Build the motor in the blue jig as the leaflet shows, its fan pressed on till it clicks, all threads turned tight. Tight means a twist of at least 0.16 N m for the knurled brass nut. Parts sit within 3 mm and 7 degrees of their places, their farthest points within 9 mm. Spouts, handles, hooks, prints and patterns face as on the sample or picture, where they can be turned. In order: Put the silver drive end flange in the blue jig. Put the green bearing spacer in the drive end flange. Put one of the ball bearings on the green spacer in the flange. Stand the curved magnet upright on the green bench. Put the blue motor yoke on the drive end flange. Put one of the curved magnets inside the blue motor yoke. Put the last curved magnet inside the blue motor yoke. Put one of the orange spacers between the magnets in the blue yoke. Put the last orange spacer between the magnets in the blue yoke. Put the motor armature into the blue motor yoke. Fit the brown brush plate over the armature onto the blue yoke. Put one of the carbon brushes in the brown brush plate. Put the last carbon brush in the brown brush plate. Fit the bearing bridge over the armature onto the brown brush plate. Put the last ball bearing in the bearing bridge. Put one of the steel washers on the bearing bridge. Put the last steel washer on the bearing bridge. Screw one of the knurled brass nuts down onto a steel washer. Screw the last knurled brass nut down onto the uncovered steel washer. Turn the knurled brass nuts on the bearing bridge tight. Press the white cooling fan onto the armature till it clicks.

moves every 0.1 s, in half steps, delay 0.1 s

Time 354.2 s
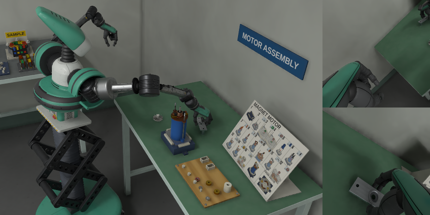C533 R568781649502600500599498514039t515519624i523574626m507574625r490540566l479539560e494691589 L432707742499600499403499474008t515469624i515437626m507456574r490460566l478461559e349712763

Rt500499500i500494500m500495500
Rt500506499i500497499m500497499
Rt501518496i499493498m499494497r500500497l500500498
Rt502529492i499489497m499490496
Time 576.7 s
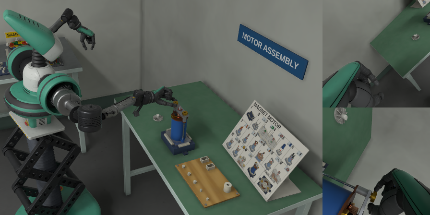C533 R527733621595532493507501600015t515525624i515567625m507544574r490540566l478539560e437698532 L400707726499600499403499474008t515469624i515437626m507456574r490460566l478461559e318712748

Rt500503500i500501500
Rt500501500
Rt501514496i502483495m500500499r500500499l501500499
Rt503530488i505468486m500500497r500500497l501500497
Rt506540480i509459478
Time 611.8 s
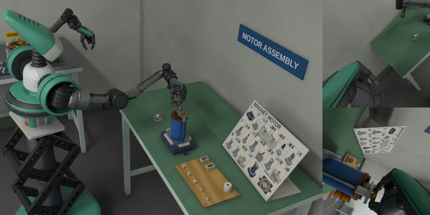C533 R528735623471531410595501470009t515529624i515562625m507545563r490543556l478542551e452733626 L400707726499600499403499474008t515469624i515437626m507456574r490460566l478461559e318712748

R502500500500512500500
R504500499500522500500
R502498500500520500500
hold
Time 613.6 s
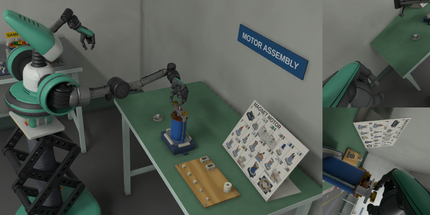C533 R528734623461531413591501459021t515522624i515572625m507544568r490542559l479540554e454718630 L400707726499600499403499474008t515469624i515437626m507456574r490460566l478461559e318712748

Ri500498500m500499505r500500504l500499505
Rt500501500m500500502r500501503
R500500500500494500500m500500502r500500502l500500502
R498500500500484500500l501500501
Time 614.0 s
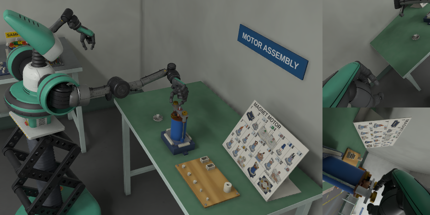C533 R528734623461531413591501459019t515523624i515570625m506544573r490541564l478539559e454718630 L400707726499600499403499474008t515469624i515437626m507456574r490460566l478461559e318712748

R494502499500476500500r500499501
R494500499500474500500r500500501
R494500499500470500500
R492498500500460500500
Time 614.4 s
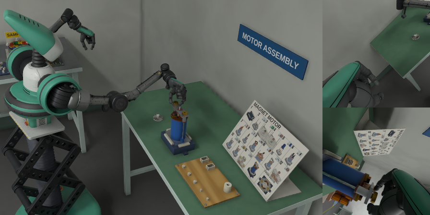C533 R528735623477532408597501476019t515523624i515570625m506544574r490540566l479539560e451736625 L400707726499600499403499474008t515469624i515437626m507456574r490460566l478461559e318712748

R490498500500454500500
R490498500498452500500
R490498500500450498500
R491498498500450498500
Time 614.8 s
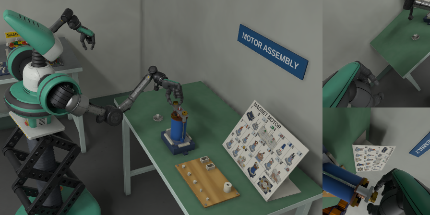C533 R528735623509531405599502511019t515523624i515570625m506544574r490540566l479539560e446752617 L400707726499600499403499474008t515469624i515437626m507456574r490460566l478461559e318712748

R491498496500450500500
R491498496500450500500
R493496497500462498500
R498496498500482498500
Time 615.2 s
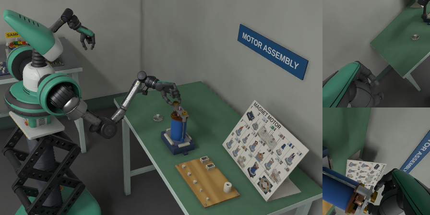C533 R527735623544531415589502546019t515523624i515570625m506544574r490540566l479539560e439764606 L400707726499600499403499474008t515469624i515437626m507456574r490460566l478461559e318712748

R500500500
hold
hold
Rt500505500i500496500
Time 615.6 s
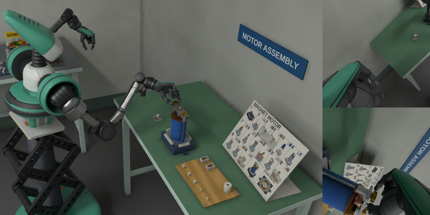C533 R528734623547531417587501550019t515523624i515570625m506544574r490540566l479539560e438766603 L400707726499600499403499474008t515469624i515437626m507456574r490460566l478461559e318712748

R500500502502500502500
Rt500505500i500496500
Rt500501500i500496500
Rt500499500i500496500
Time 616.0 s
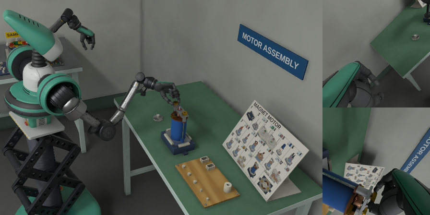C533 R528734623547532418587501550013t515527625i516566625m506544574r490540566l479539560e438766603 L400707726499600499403499474008t515469624i515437626m507456574r490460566l478461559e318712748

Ri500496500
Rt500509498i500494498
Rt502526492i503478492m500500498r500500498l500501498
Rt505539483i507465482m500500497r500500497l500500497
Rt505542479i508462478m500500497
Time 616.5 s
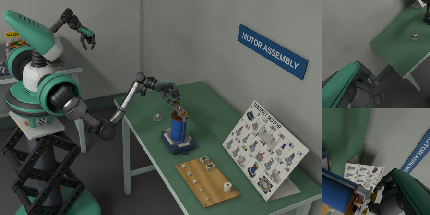C533 R528735624547532418587501550010t515528624i515563625m506544574r490540565l479539559e438766603 L400707726499600499403499474008t515469624i515437626m507456574r490460566l478461559e318712748

Rt505542479i508461478m500500497r500500497l501500497
Rm500500497r500500497
R500500502500500500500m500500497l501501498
Ri508460477m500500497r500500497l500500498
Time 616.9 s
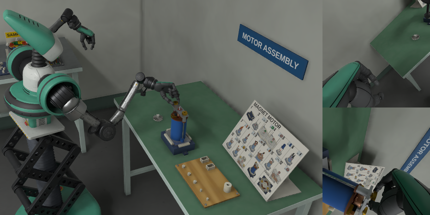C533 R527734623547532418587501550008t516530624i516563625m506544569r491540561l479539555e438766603 L400707726499600499403499474008t515469624i515437626m507456574r490460566l478461559e318712748

hold
Rm500500497r499501497l500500498
hold
Rm500500497l500501499
hold
Rm500501498r500501499l500501499
R500500502500502500500
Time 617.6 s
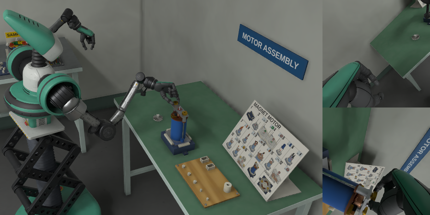C533 R527734623546532417587501549008t516530624i516563625m507544564r490541557l479540552e438766603 L400707726499600499403499474008t515469624i515437626m507456574r490460566l478461559e318712748

R502500502500510500500
R503500504500518500500r500501499l500501499
R503500504500514500500
R500500502500506500500
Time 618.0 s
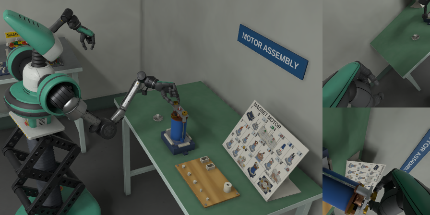C533 R528735623540532414590501543009t515530624i516563625m507545562r490542556l478541551e439764606 L400707726499600499403499474008t515469624i515437626m507456574r490460566l478461559e318712748

hold
hold
R502500502500512502500
R504500501500522502500
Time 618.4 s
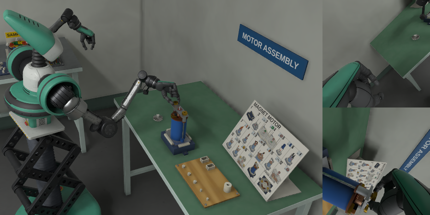C533 R528735623538532413591501540009t515530624i516563625m507545562r490542556l478542551e439764607 L400707726499600499403499474008t515469624i515437626m507456574r490460566l478461559e318712748

R502498502500516500500
hold
Ri508462479r500501500
hold
